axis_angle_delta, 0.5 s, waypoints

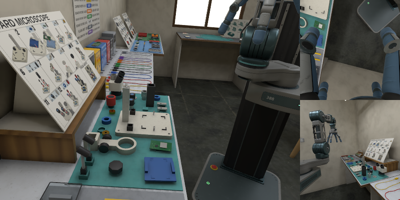R 461 -110 1161, 0 0 -100, 0 100 0, 160, tips 0 -93 158, 93 0 158, 0 93 158, -93 0 158. Base. Camera 1067 -98 1215, -80 -41 -43, -48 87 7

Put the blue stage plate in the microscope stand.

position: -0.1 -0.1 0.0
base: 3.9 -0.1 -4.0
